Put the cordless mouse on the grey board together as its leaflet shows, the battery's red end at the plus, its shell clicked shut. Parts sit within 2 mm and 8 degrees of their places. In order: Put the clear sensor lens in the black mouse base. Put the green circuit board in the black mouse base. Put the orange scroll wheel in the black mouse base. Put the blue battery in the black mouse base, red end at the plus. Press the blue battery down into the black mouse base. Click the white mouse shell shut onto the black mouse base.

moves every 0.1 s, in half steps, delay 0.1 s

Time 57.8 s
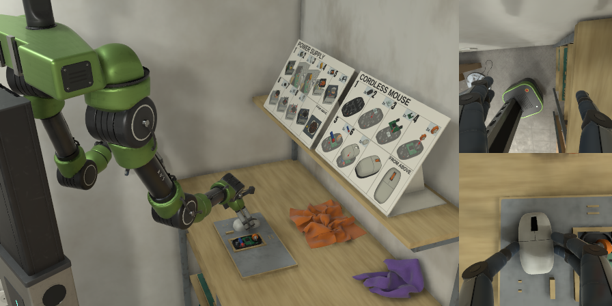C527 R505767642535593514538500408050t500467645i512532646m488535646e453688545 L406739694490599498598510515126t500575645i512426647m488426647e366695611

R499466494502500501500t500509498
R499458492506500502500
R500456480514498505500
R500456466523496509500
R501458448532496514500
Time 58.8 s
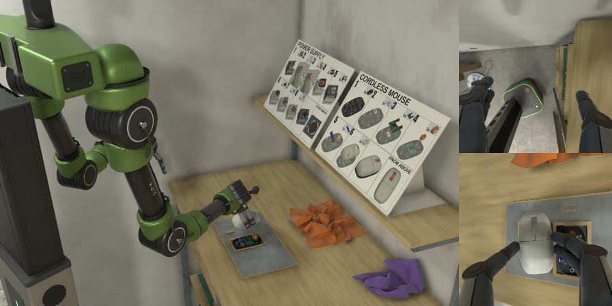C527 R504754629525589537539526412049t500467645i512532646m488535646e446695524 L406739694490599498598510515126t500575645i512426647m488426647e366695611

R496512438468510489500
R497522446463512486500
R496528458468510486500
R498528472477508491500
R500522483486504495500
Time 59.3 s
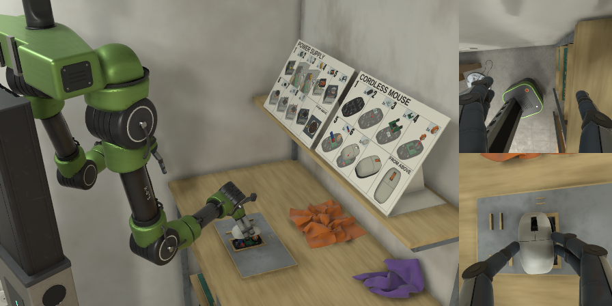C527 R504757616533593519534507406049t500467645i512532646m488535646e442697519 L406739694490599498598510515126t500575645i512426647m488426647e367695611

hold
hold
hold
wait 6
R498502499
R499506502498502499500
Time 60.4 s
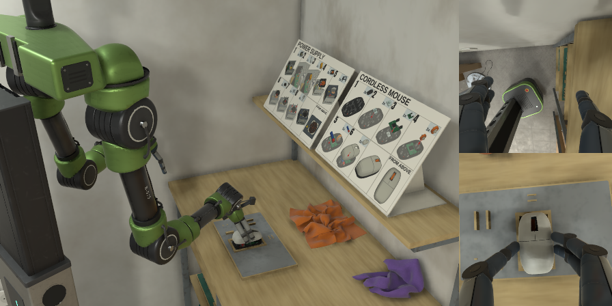C527 R504760614535593512533500406049t500467645i512532646m488535646e442697520 L406739694490599498598510515126t500575645i512426647m488426647e366695611

R499510504496502499500
R499510504
R499512502
R498514499
R500512497
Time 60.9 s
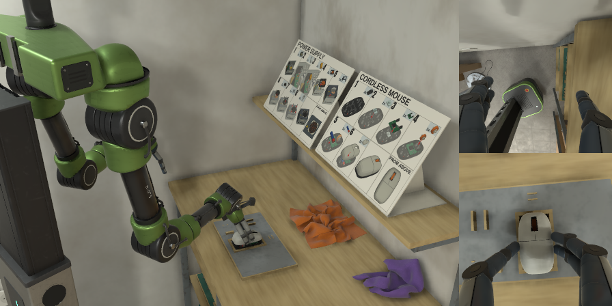C527 R504762615536593510532498405049t500467645i512532646m488535646e442696521 L406739694490599498598510515126t500575645i512426647m488426647e366695611

R500512497
R500512497
R500510497
hold
hold
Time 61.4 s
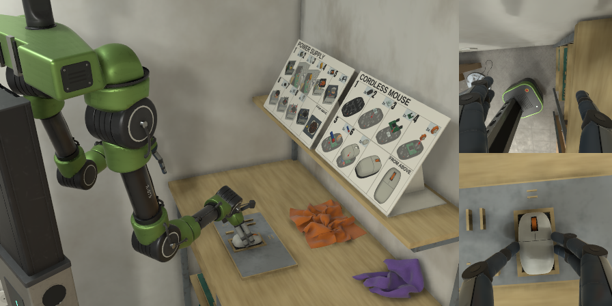C527 R504765615536593510532498405049t500467645i512532646m488535646e443696522 L406739694490599498598510515126t500575645i512426647m488426647e366695611

hold
R501500498500500500500
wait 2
R500500497
Rt500506499i500496499m500493499
R500502497t500502500i500499500m500498500
R500504497t500499500i500501500m500501500
Rt500498500i500502500m500502500
R498504496t500497500i500503500m500503500
Rt500496500i500504500m500504500
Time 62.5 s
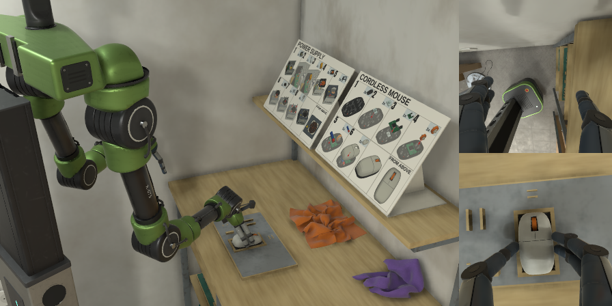C527 R504765615536593510532498405052t500465645i512534646m488536646e443696522 L406739694490599498598510515126t500575645i512426647m488426647e367695612

R500502497t500486500i500514500m500512500
Rt500481500i500518500m500516500
Rt500485500i500515500m500512500
Rt500492500i500508500
Rm500502500
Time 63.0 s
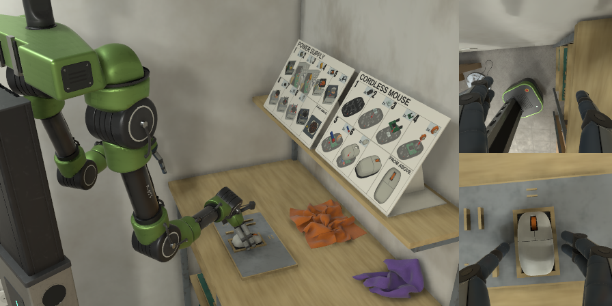C527 R504766615536593510532498405085t500448645i512550647m488551647e443696522 L406739694490599498598510515126t500575645i512426647m488426647e366695611

hold
R500496497
R500486497
R496470495502500501500
R494446488506498502500
R488424479511498505500
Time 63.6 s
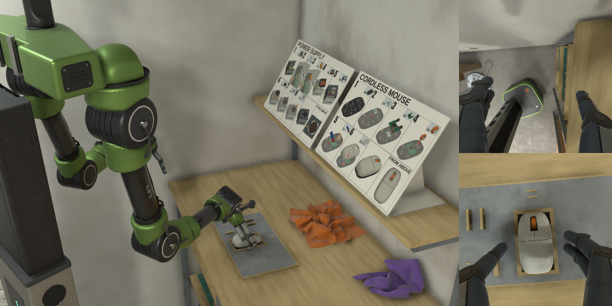C527 R504764615536593511532498405090t500446645i512553647m488553647e442696521 L407739694490599498598510515126t500575645i512426647m488426647e366695611

R478406462518496509500
R472400450526494512500
R467408444529494514500
R467422446528494513500
R475444457522494511500
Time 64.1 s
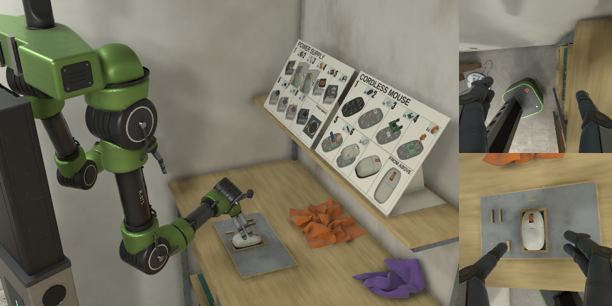C527 R499746608529592524534514407090t500446645i512553647m488553647e435698510 L406739694490599498598510515126t500575645i512426647m488426647e366695611

R482464470517496507500
R490482483
hold
hold
hold
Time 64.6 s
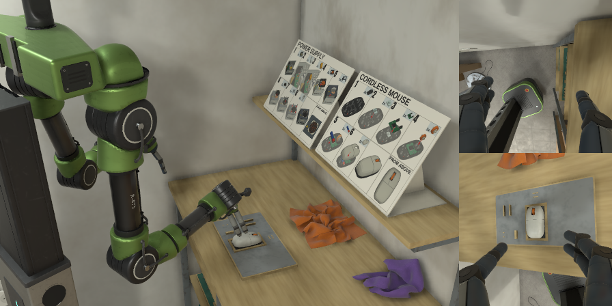C527 R496738603524590536536526410090t500446645i512553647m488553647e430698504 L406739694490599498598510515126t500575645i512426647m488426647e367695612

R500498497
hold
R500498497
hold
hold
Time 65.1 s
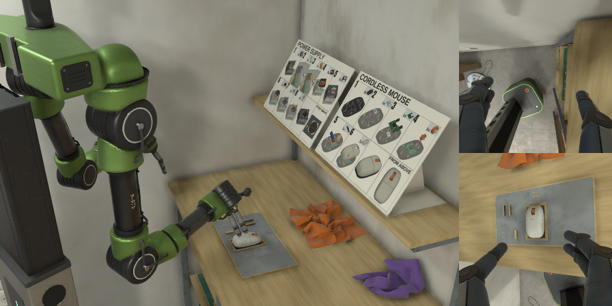C527 R496738602524590536536526410090t500446645i512553647m488553647e430698504 L406739694490599498598510515126t500575645i512426647m488426647e367695612

hold
hold
hold
hold
hold
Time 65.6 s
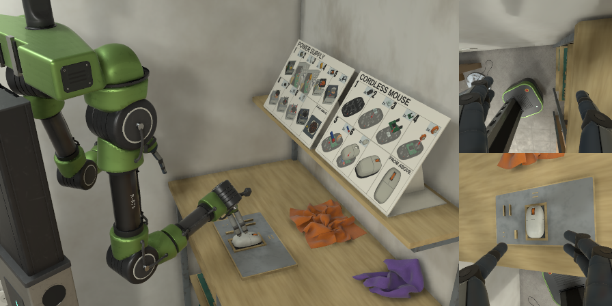C527 R496738602524590535536526410090t500446645i512553647m488553647e430698504 L406739694490599498598510515126t500575645i512426647m488426647e367695612

done
